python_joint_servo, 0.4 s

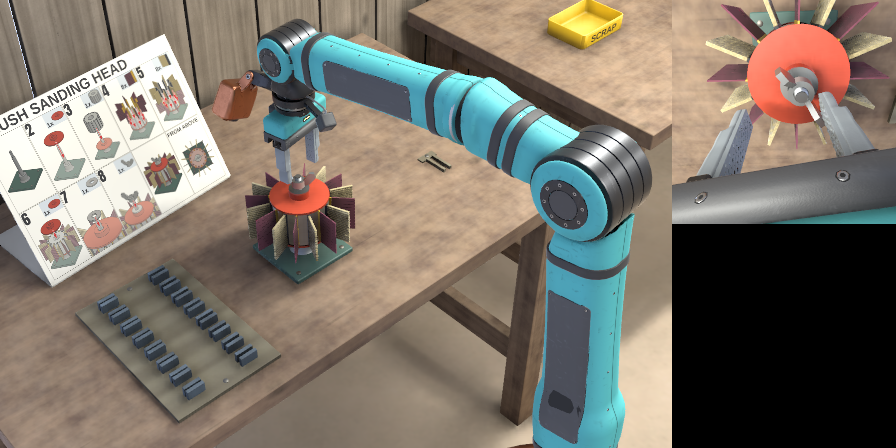R joints -10 0 98 0 82 -7, 645 97 977, -1 -1 -100, -29 96 -1, 62. Camera -522 830 2025, 62 -43 -65, -59 -81 -3
arm.servo_j([-0.167, -0.006, 1.716, -0.007, 1.438, -0.124])
arm.gripper.move(0.062)

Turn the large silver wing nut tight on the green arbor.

arm.servo_j([-0.100, 0.001, 1.709, -0.002, 1.430, -0.351])
